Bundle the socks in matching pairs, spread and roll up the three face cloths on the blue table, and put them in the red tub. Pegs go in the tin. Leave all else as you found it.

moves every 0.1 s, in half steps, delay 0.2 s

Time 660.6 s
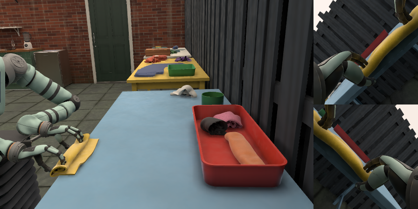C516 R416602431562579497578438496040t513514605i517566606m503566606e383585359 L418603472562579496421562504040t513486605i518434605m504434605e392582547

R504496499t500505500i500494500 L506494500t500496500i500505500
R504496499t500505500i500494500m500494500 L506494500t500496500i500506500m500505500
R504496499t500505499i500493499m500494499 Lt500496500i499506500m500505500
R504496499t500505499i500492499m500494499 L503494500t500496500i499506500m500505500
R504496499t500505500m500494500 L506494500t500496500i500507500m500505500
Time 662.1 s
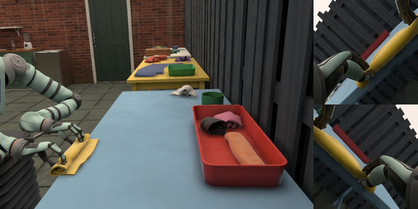C516 R419600430561579497579438496013t511526605i518551606m504552606e385583359 L422600472561579497421561504011t514472605i518450606m504449606e394580547

Li500508497
hold
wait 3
R503488500 L500486500501498499500
R503476500 L500474500
R503464500 L500462500
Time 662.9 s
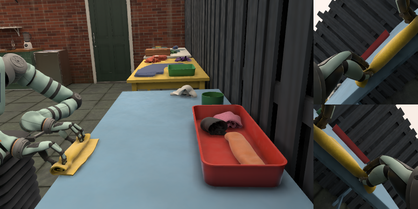C516 R420599430561579497579439497009t512529604i517550605m503552605e386582359 L422599472561579497421561504007t514470604i518451605m504449605e394579547

R506452500e511496506 L503450500e510494496
R518438499501500501500e521488507 L516438499500500500500
R531430503500500503500e483526517 L530430496500500503500e476532487
R540430500e445562536 L540430497e445562476
R544432493500502500500e470542535 L544432501e479534473
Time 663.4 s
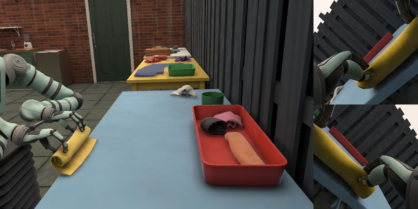C516 R424587430560580497580440496008t512530604i517549605m503551605e388582360 L425586472561579497421561504007t514470604i518451605m504449605e396579546

R549434493 L549434498501500499500e521494476
R557438497500500500500 L557438497e541474479
R562440497 L559440497500500500500e544468484
R562442497500500500500 L561442498499500501500e545464486
R562444497501500501500 L562444497e545456491
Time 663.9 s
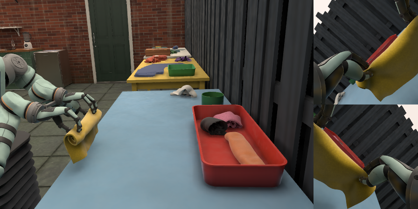C516 R438570430558581497581442496008t512530604i517549605m503551605e386588368 L439569471559581498419559504007t514470604i518451605m504449605e394585539

R562450497 L564450496500500500500e542452497
R565456497500500500500 L565456497e538450501
R568462497500500500500 L568462497500500500500e534450503
R569468496500500500500 L571466497499500501500e531450503
R572470496501500501500 L572468498499500501500e528450503
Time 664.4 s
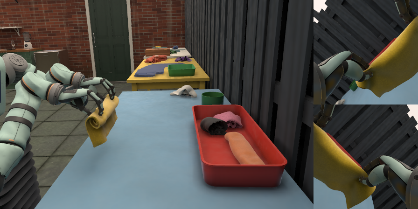C516 R457557429556582497582443496008t512529604i517549605m503551605e399577371 L458556470557582498418557504007t514470604i518451605m504449605e405573536

R575470496 L574472497e525452500
R576472494500500500500 L575472498500500500500
R578476496 L578474498
R578478496500498500500 L579480497500500500500
R578484496 L579484497501502501500
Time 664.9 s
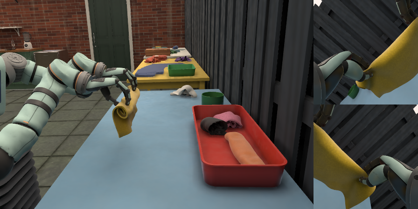C516 R478550428555584497583445496008t512529604i517549605m503550605e407564370 L479549470556583498417556504007t514470604i518451605m504449605e413560535

R579490494500500500500 L576488497e520458483
R578494496501500501500 L576492497500500500500e518462479
R576496497 L578496498e517466472
R578496496 L578498498
R576498494 L578498498
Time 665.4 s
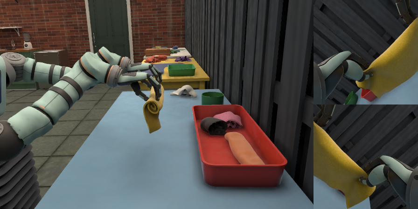C516 R500547427553585497585447496008t512529604i517549605m503550605e414553374 L502546468554584498416554504007t514470604i518451605m504449605e419549529

R578498496500500500500 L578498498500500500500
R576498497 L576498497
R566498496 L566498498
R555498496499500499500 L554498500
R540498497 L540498500
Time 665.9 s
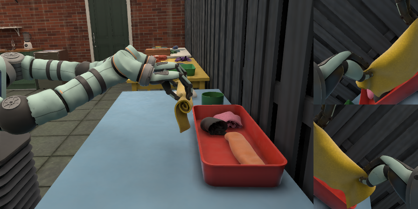C516 R524547426552585498585448496008t512529604i517549605m503550605e420539389 L526546467553585498415553504007t514470604i518451605m504449605e423537513

R524496496 L527496501
R510496496 L511496503501500499500
hold
hold
hold
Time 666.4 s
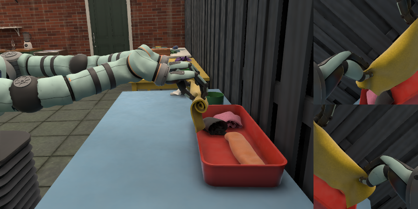C516 R532547425552585497585448496008t512529604i517549605m503550605e421533398 L533546467553585498415553504007t514470604i518451605m504449605e423529501

L492498503
hold
R490498499
hold
R490496499
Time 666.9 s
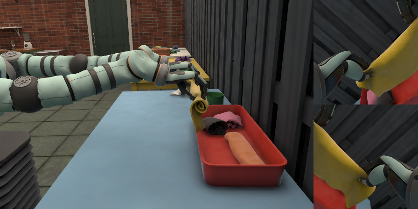C516 R532547425553585497585447496008t512529604i517549605m503550605e421533398 L533546467553585498415553504007t514470604i518451605m504449605e423530501

hold
R494496500
hold
hold
hold
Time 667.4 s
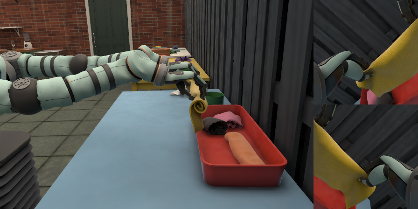C516 R531547425553585497585447496008t512529604i517549605m503550605e421533396 L533546467553585498416553504007t514470604i518451605m504449605e423530501

hold
hold
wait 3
B505498500
B516495499
B528492498
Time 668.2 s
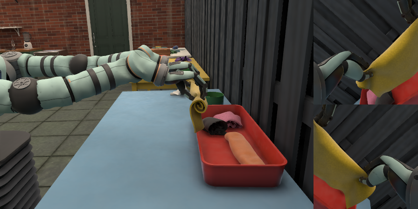C516 R531547425553585497585447496008t512529604i517549605m503550605e421533397 L533546467553585498416553504007t514470604i518451605m504449605e423530501

B538489497
B542487497
B542487497
B536489498
B526492499
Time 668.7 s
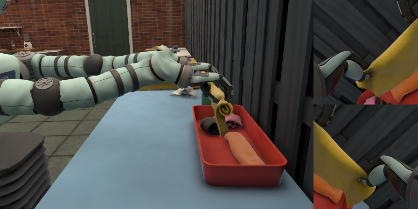C516 R550548417552585497585448495008t512529604i517549605m503550605e436533391 L552547459553585498415553505007t514470604i518451605m504449605e439529494

B512496499
hold
hold
hold
hold
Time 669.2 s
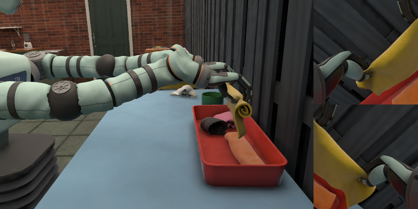C516 R558547413553585497585447495008t512529604i517549605m503550605e447534385 L561546455554584498416554505007t514470604i518451605m504449605e451530492

hold
hold
hold
hold
hold
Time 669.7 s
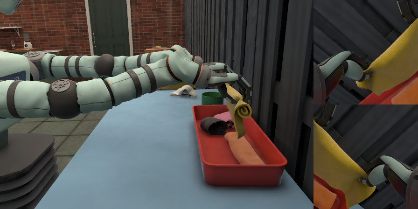C516 R558547413552585497585448495008t512529604i517549605m503550605e447533386 L561547455553585498415553505007t514470604i518451605m504449605e451530491

hold
hold
R494496500
hold
hold
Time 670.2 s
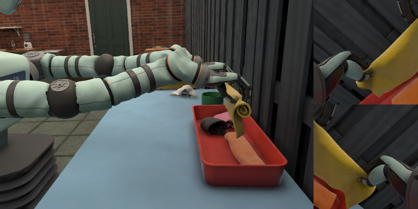C516 R558547413552585497585447495008t512529604i517549605m503550605e447533386 L561546455553585498416553505007t514470604i518451605m504449605e451530491

hold
hold
R494506500e501510510 L493504501e500510492
R497524500e506542511 L494524500e507540496
R497542500499500501500e511572508 L496544501501500501500e513572501
R499550501e514586508 L500550503e517588503
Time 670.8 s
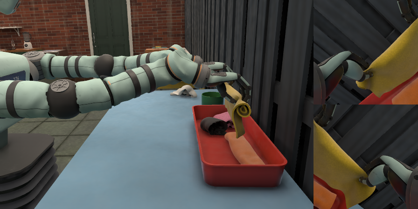C516 R558548413553585497585447495008t512529604i517549605m503550605e447534386 L560547455553585498416553505007t514470604i518451605m504449605e451531491

R499540499500500500500e514588508 L499540501e516590501
R494520500e514578511 L493520501e514582497
R490496499500502497500e507548518 L489496503500500497500e507550487
R489486500e500514517 L490486501e500514486
Re497492508 L490486499
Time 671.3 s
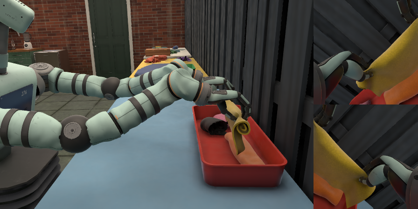C516 R558560413552586497585448495008t512529604i517549605m503550605e450560389 L561559455552585498415552506007t514470604i518451605m504450605e455557492

hold
hold
R500502500
hold
hold
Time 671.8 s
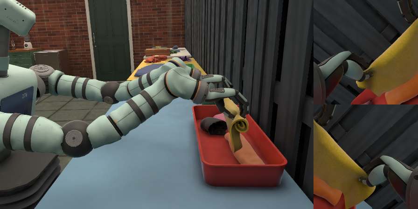C516 R557558413552585496585447495008t512529604i517549605m503550605e450560389 L560557455553585498416553506007t514470604i518451605m504450605e455556491

L493496501
hold
R497508500e503508508 L497508500e501508490
R500528500e507536516 L500528500e504538484
R501546499e511564520 L500546500499500501500e510566482
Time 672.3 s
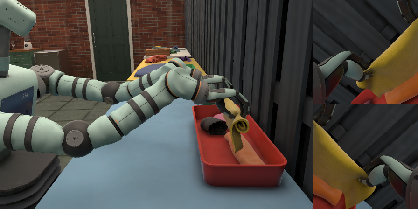C516 R557558413552585496585447495008t512529604i517549605m503550605e450560390 L560557455553585498416553506007t514470604i518451605m504450605e455557491

R500550500500500503500e513574521 L501548501e513576482
R497536500500500500500e516570521 L497538500e513574482
R494514500e514560523 L492516500e513562479
R490494501e509530523 L490492501e507530479
R490486501e501504513 L492486500501500496500e501502487
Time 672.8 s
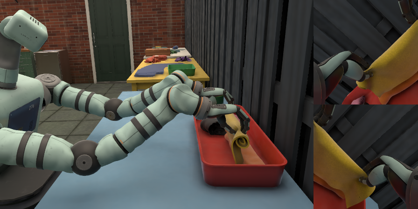C516 R558570413551586497586448495008t512529604i517549605m503550605e452577394 L561569455552585497415552505007t514470604i518451605m504450605e456575486

hold
R496498499499500499500
hold
hold
L499498501
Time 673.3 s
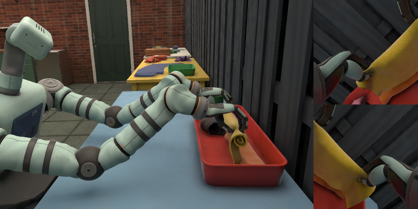C516 R557569413553585497585447495008t512529604i517549605m503550605e453581397 L560568455554584497416554506007t514470604i518451605m504450605e457579484

R494496500
hold
hold
hold
hold
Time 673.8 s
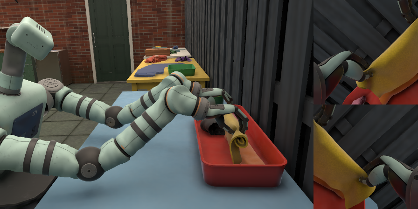C516 R557569413553585496585447495008t512529604i517549605m503550605e453582397 L560568455554584498416554506007t514470604i518451605m504450605e457579484

hold
hold
hold
hold
hold
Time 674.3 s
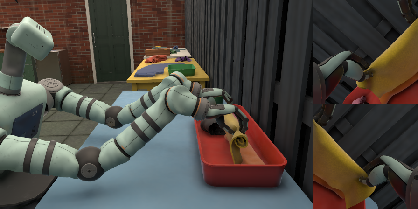C516 R557569413553585496585447495008t512529604i517549605m503550605e453582397 L560569455554584498416554506007t514470604i518451605m504450605e457579484

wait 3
R501496501 L500496503
R507496504500500497500 L504496504
R511496508500500494500e507482487 L510498507500498497500
R517498508500500494500e510478484 L516498510499498496500
R523498508500498494500 L521498510499500493500
R528498508500498492500 L525502508499500493500
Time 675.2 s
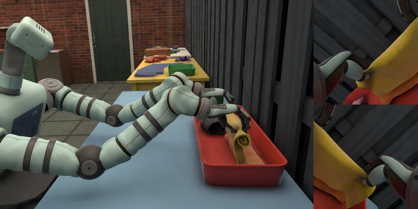C516 R560569414555584496583445495008t512529604i517549605m503550605e454580396 L562569456555584498417555505007t514470604i518451605m504450605e457578484

R530498507501498490500 L527502507499498493500
R528498506501498490500 L527502504500498492500
R530504501500500492500 L530506501500500492500
R530510499499500493500 L531510500499500493500
R518514496 L520514500
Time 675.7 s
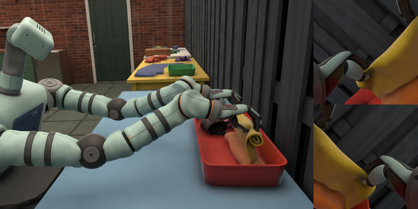C516 R571571416561579497579439496008t512530604i517549605m503550605e456569397 L572571458561580498421561504007t514470604i518451605m504449605e460569485

R503518497 L503518500
R493526499500500503500 L493526501500502503500
R487530499501500507500 L487530501500502508500e499476490
R480528500501500513500 L480528503500500514500e500504500
R475522500500500517500 L472522503500500517500e500534508
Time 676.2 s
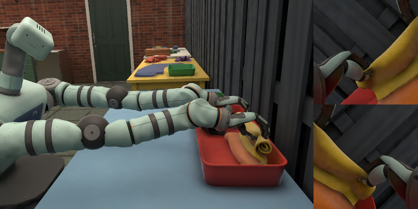C516 R575577416561579496579439496008t512530604i517549605m503550605e457560399 L577577458560580497420560504007t514470604i518451605m504449605e460559483

R469520500501500518500 L466520503500500517500e497548511
R460518500501500518500 L462518504501500518500e497542508
R462522499501500518500 L463520503501500518500
R467518499501500518500 L467520502501500518500
R469516500500500520500 L469518503500500520500
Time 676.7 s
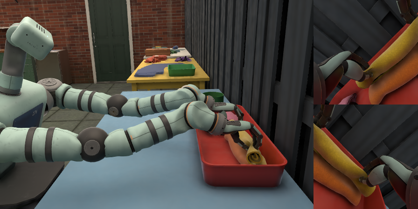C516 R568585416546589498589454495008t512529604i517549605m503550605e456570398 L569585458545589498411545504007t514470604i518452605m504450605e460570485

R467516502500500520500 L469516503500500520500m500503499
R470514501500500517500i500494498 L472514503501500518500
R477512500500500514500 L476510501503500514500
R483508500500500511500 L482506501501500510500
R486504500500500508500 L486504500500500508500
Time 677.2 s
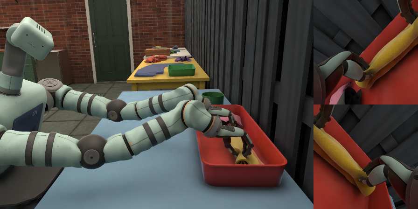C516 R561590416532595498595468495007t512529604i518548605m503550604e455573398 L563590458531595499405531504007t514470604i518452605m504450605e459573485

R489500500 L489500500
hold
hold
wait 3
R496496499 L493496501
hold
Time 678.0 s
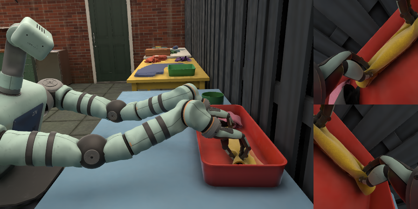C516 R559591416527596498596472495007t512529604i518548605m503549604e455573399 L561591458527596499404527504007t514470604i518452605m504450605e459573484

hold
hold
R492496500501500501500 L492496500499500501500
R489496500501500504500 L489496500500500503500
R484498501501500507500 L487498501500500506500
R482498501501498510500 L484498501500500508500
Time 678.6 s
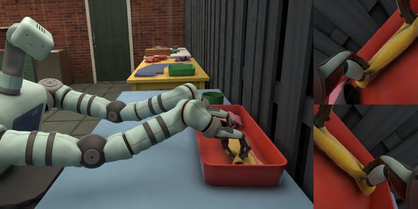C516 R559591416527596499596473495007t512529604i518548605m503549604e455573399 L560591458526597499403526504007t514470604i518452605m504450605e459574484

R480500500500498511500 L482498501500500511500
R477500500500500514500 L480500500501502513500
R477500500501500516500 L480502500501502516500
R477500500500500517500 L479504501500500517500
R480502500500500517500 L480502503500500517500
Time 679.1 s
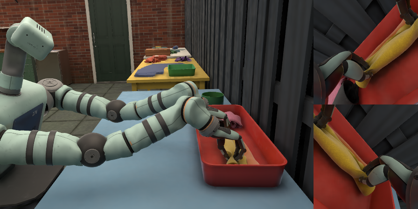C516 R555592417516599500599484495007t512529604i518548605m503549604e455572400 L557592458516599499401516505007t514471604i518452605m504450605e459573483

R482506501501500518500 L482504501501500518500
R487506501501500516500 L487506501501500516500
R492506500500500511500 L492506500500500511500
R493506499499500507500 L493506501
R490504496500500503500e500422500 L493504504501500504500
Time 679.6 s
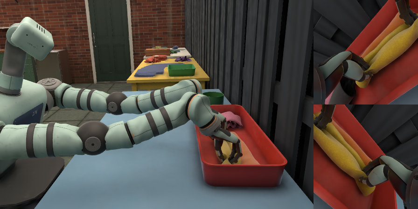C516 R552595417501600500600499495007t512529604i518548605m503549604e456564400 L554595459501600500400501505007t514471604i518452605m504450605e460565482

R487502496501500501500e499448501 Lt500489496e501458499
Le499494501
hold
hold
hold
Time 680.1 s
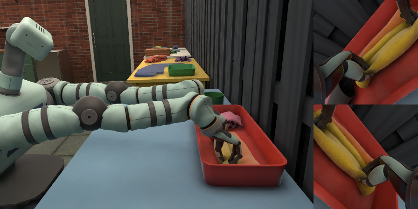C516 R552596417498600501600502495007t512529604i518548605m503549604e456547401 L554596459498600500400498505007t514471604i518453605m504451604e460555482

hold
R494500500499500499500e504544496 L492500503500500497500
R499502499499500496500e504568496 L494500503500500494500
R501504496500500492500e501570493 L499502501499500490500
R501504496499500487500 L500504500499500487500
R501506499499500484500 L503502500500500486500
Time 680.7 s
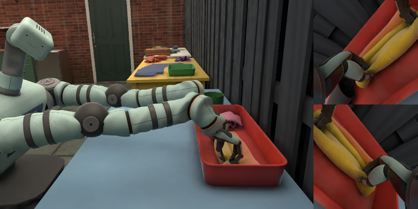C516 R553596417500600500600500495007t512529604i518548605m503549604e457554401 L555596459500600500400500505007t514471604i518453605m504451604e460559482

R507506499499500482500 L507502501500500483500
R511506497499500482500 L511502500499500482500
R511506497499500482500 L514502500499500482500
R513504499500500480500 L514500500500500480500
R513504499499500482500 L513500501500500480500
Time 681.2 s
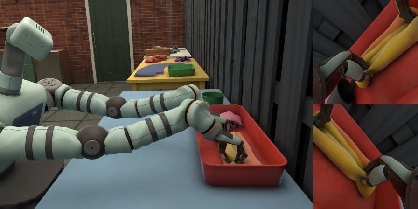C516 R557596417515599499599485496007t512530604i518548605m503550605e456568400 L558597458515599499401515505006t514470604i518453605m504450605e459570483

R510502499499500484500 L511498500499500484500m500503499
R507502499500500486500 L508498500499500487500
R504502499500500489500 L506498500500500489500
R503502497500500492500 L503498500500500492500
hold
